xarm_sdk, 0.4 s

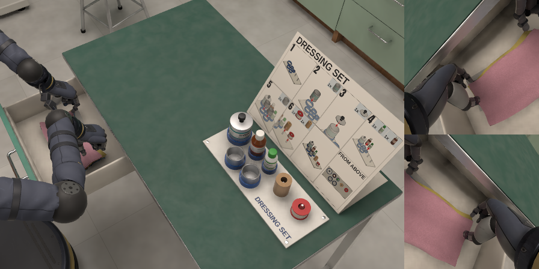R 491 -62 732, -21 0 -98, 98 1 -21, 25, tips 15 19 124, 15 75 125, 7 43 73, -10 41 63, -21 39 59. L 496 137 726, -26 5 -96, -95 17 27, 26, tips 15 -19 124, 15 -75 125, 6 -44 71, -10 -41 63, -21 -39 59. Base. Camera 305 -891 1895, 35 46 -82, 79 -61 0
right.set_servo_cartesian([490.8, -61.9, 731.8, -168.0, -0.1, 90.4])
right.set_gripper_position(220)
right.move_thumb(14.7, 18.9, 124.2)
right.move_index(15.1, 74.9, 125.1)
right.move_middle(6.5, 42.6, 73.0)
right.move_ring(-9.6, 40.6, 62.9)
right.move_little(-21.2, 39.3, 58.7)
left.set_servo_cartesian([496.0, 137.0, 726.3, 164.4, 0.3, -100.1])
left.set_gripper_position(229)
left.move_thumb(14.7, -18.5, 123.8)
left.move_index(14.7, -74.7, 125.1)
left.move_middle(6.5, -44.1, 71.2)
left.move_ring(-10.0, -40.5, 63.1)
left.move_little(-21.3, -39.0, 58.7)
base.move(0.0, 0.0, 0.0)

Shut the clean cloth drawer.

right.set_servo_cartesian([494.1, -62.1, 733.3, -171.0, -0.1, 90.3])
right.set_gripper_position(221)
right.move_thumb(14.8, 19.1, 124.7)
right.move_index(15.0, 74.1, 125.2)
right.move_middle(6.5, 43.6, 74.0)
right.move_ring(-9.6, 40.6, 65.8)
right.move_little(-20.8, 39.5, 59.1)
left.set_servo_cartesian([499.8, 137.0, 728.7, 168.0, 0.5, -100.1])
left.set_gripper_position(220)
left.move_thumb(15.0, -18.7, 124.4)
left.move_index(14.6, -74.6, 125.0)
left.move_middle(6.5, -43.1, 74.2)
left.move_ring(-10.0, -40.5, 65.1)
left.move_little(-20.9, -39.1, 59.0)
